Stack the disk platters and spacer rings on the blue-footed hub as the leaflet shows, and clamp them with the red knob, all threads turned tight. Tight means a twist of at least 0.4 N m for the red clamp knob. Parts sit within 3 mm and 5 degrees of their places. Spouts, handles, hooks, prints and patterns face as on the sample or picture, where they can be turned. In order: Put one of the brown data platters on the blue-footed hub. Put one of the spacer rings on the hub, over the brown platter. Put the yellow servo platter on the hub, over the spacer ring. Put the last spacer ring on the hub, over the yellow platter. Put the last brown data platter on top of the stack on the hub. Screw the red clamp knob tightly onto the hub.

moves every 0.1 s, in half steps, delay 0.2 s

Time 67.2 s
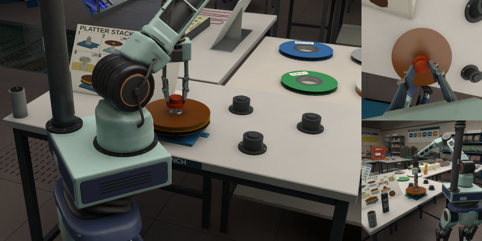C526 R495657613501600500599499514044e519542542

R502504501
R503510502
R503512502
R502512501
R500514500
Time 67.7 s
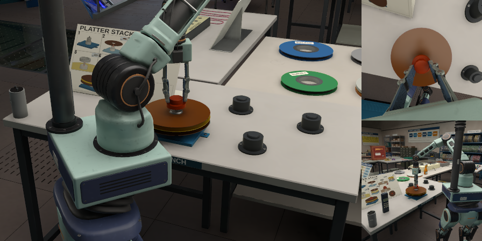C526 R495658614501600500599499514044e520543543

R498514499
R500512500
R500510500
hold
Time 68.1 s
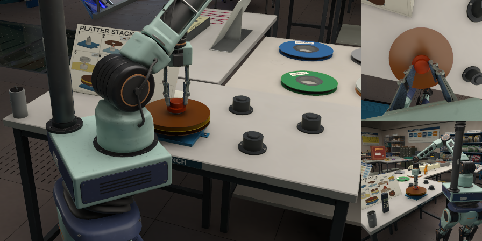C526 R495661614501600500599499514044e520545544

hold
R500502500500526500500
R500502500500556500500
R500502500501582498500
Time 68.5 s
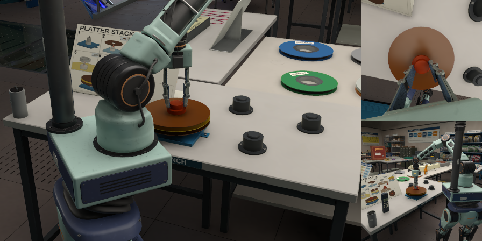C526 R495662614500600500599500512044e519545544

R500502500501598498500
R500502500501604498500
R500502500500606497500
R500502500500606497500
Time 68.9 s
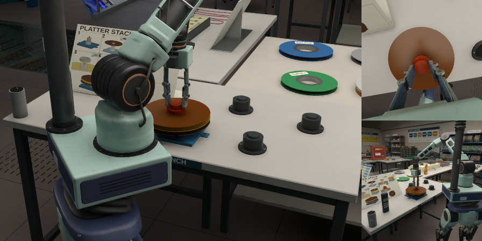C526 R495662614500600500587500450044e513540546

R500502500500606497500
R500502500500608497500
R500502500500606497500
R500502500500606497500
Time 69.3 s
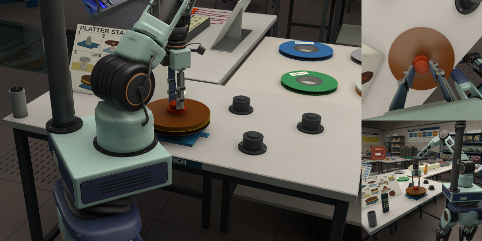C526 R495662614500600500525500403044e505536547

R500502500501606498500
R500502500500606500500
R501502498500606500500
R500502497501608498500
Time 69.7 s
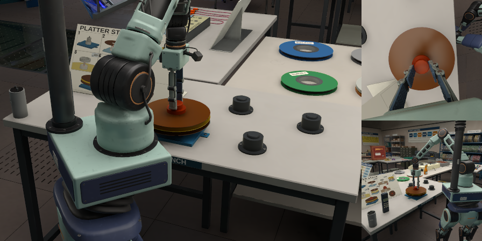C526 R495662614500600500449500414044e498533549

R500502497500606497500
R500502497500606497500
R500502497500606497500
R500502497500606497500
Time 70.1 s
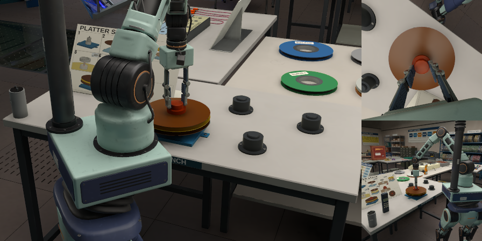C526 R495662614500600500403500476044e491531551

R500502497498606499500
R500502497498606499500
R498502496500606497500
R497502498500606497500
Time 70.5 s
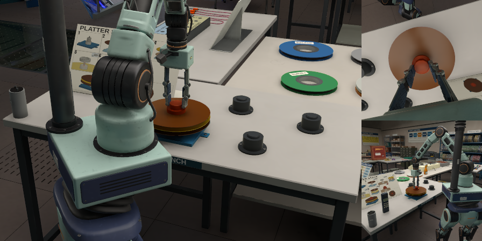C526 R495662614500600500415500553044e484530552

R497502498498606499500
R497502498497606500500
R497502498497606500500
R497502498498606499500
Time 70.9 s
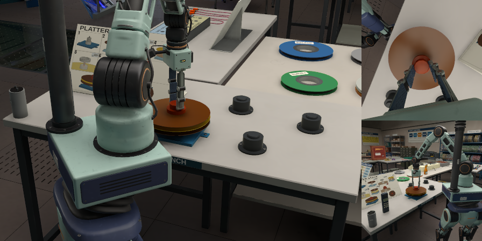C526 R496662614500600501479499598044e476530554

R497502498498606499500
R497502498498604499500
R497502498500606500500
R498502499500606500500
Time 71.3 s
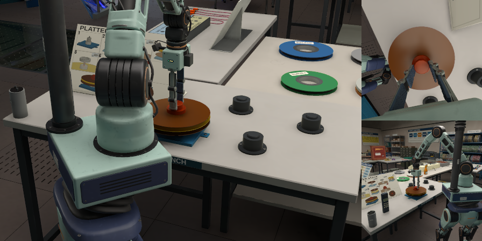C526 R496662614501600500555499583044e469531556

R498502499499606502500
R498502499500604500500
R497502500498602499500
R497502500497590500500
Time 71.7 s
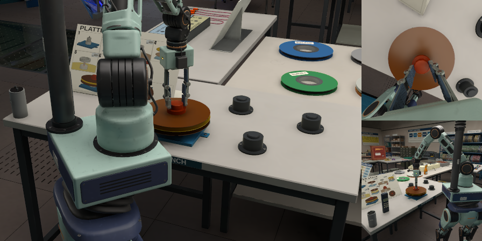C526 R496663613500600500598499519044e462533557

R498502499500570500500e466516511
R498502499500538500500
hold
R498502499500502500500
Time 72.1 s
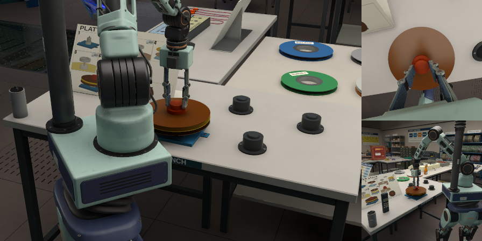C526 R495663613501600500592500461044e455535559

R498502499500500500500
R498502499500494500512
R498502499499472502500
R500502500499446502500
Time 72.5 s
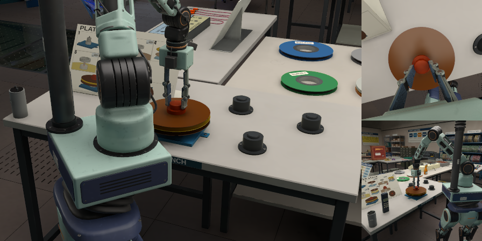C526 R495663613501600500591500459044e455535559

R503500502500420500500
R502498501500402500500
R500498500500394500500
R500498500500394500500
